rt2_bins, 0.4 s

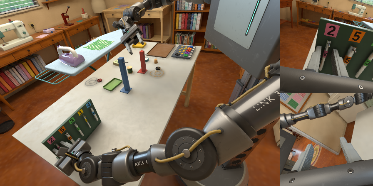R 459 -167 338, -17 96 -23, 82 1 -57, 60. L 812 170 112, 83 -54 -17, -54 -84 0, 24. Base. Camera 463 474 597, 1 -76 -65, -99 8 -11

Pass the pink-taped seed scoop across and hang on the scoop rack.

0 128 128 128 128 128 128 116 121 134 130 128 128 128 200 128 128 128
